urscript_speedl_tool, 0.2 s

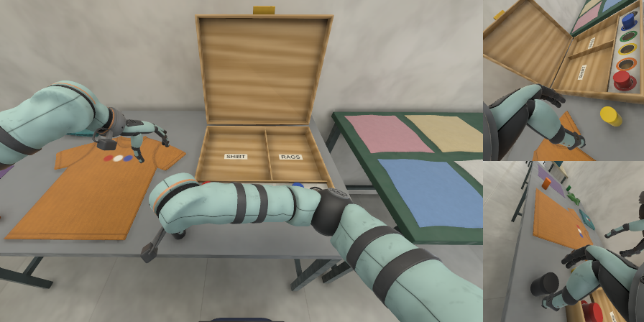R -175 423 199, 0 100 0, -76 0 65, 66, tips 13 0 104, 17 78 105, 4 79 105. L -244 344 365, 0 100 0, -58 0 -82, 66, tips 13 0 105, 17 -79 106, 3 -79 106. Base. Head 0 35. Camera 506, 0 73 69, 100 0 0

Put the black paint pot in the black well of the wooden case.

speedl(in_tool([0.001, 0.000, 0.066, 0.01, 0.00, 0.04]), a=5) # right
rq_move(47) # right
set_thumb([0.000, 0.000, 0.000]) # right
set_index([0.000, 0.000, 0.000]) # right
set_middle([0.000, 0.000, 0.000]) # right
speedl(in_tool([0.000, 0.000, 0.000, 0.00, 0.00, 0.00]), a=5) # left
rq_move(45) # left
set_thumb([0.000, 0.000, 0.000]) # left
set_index([0.000, 0.000, 0.000]) # left
set_middle([0.000, 0.000, 0.000]) # left
set_base([0.000, 0.000, 0.00])
set_head([0.00, 0.00])
